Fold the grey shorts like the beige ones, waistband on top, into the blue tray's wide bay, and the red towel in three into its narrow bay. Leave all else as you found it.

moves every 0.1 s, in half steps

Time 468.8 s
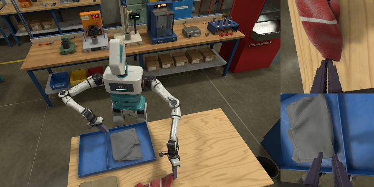C544 R417811453542591497410542510024e331750504 L552828366510588453478548585004e558744468

L519460522496498499500
L521460523498498498500
L521458521498498498500
L523456523494498499500e535470534
L524452525492496497500e538474539
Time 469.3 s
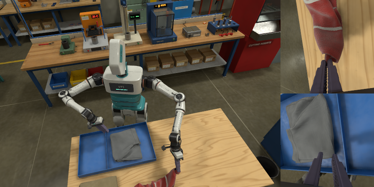C544 R417811453542591497410542510024e331750504 L558816373512586450478552583004e569737476

L524450527492496497500e538484541
L526448529492498497500e538488545
L526446531489498495500e537486548
L527444533489496495500
L527442533492496497500
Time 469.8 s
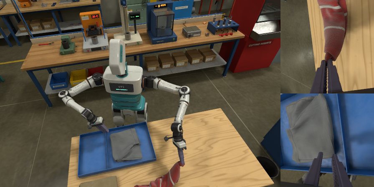C544 R417811453542591497410542510024e331750504 L565802381517580442477560577004e579734489

L527440533492496497500
L527438535490498497500
L527438537490498497500
L525438537491496495500
L525438535491496495500
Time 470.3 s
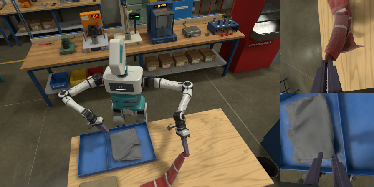C544 R417811453542591497410542509024e331750504 L572785391521574436477568570004e587735504

L523438535492496497500
L521438536490496497500
L517440534489498495500
L517440534491498495500
L517440534491496493500
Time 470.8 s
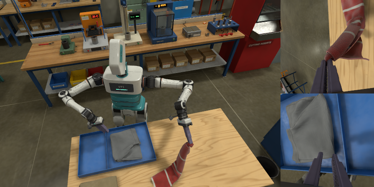C544 R417811453542591497410542510024e331750504 L578768401525567430478574563004e590740515

L515440536489496493500
L515440538489496493500
L515440540489498493500
L514440541491498493500
L514440541491496493500
